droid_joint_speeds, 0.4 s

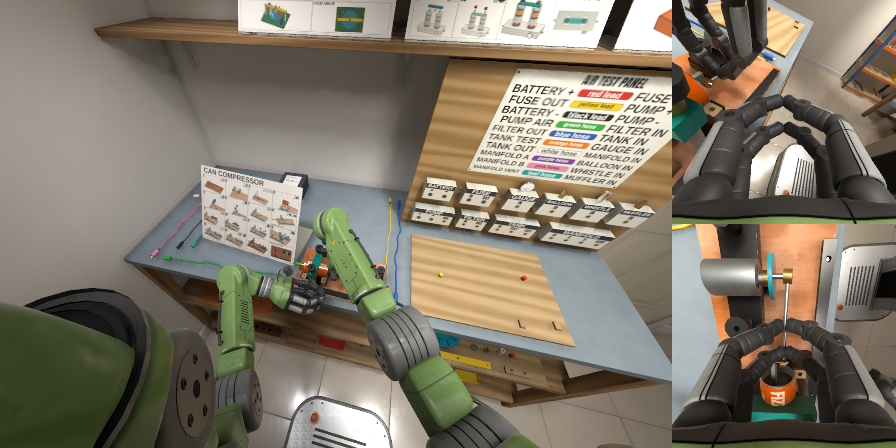R joints -37 17 54 25 129 124 -6, 506 83 71, 2 -16 -99, -100 1 -3, 0, tips 18 -6 146, 18 9 146, -18 6 145, -18 -5 145. L joints 31 -30 59 58 119 -140 60, 398 140 78, 14 -91 -38, -92 -26 30, 0, tips 18 5 146, 18 -8 146, -18 -7 146, -18 6 146. Torso joints 782. Base. Camera 110 19 768, 65 15 -74, 23 -97 0

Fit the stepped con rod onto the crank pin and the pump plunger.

[0.00, 0.01, 0.00, 0.00, 0.01, -0.02, -0.05, 1.00, 0.000, 0.000, 0.000, 0.000, 0.000, 0.000, 0.000, 0.000, 0.000, 0.000, 0.000, 0.000, 0.00, 0.00, 0.00, 0.00, 0.00, 0.00, 0.00, 1.00, 0.000, 0.000, 0.000, 0.000, 0.000, 0.000, 0.000, 0.000, 0.000, 0.000, 0.000, 0.000, 0.000, 0.000, 0.000, 0.000]
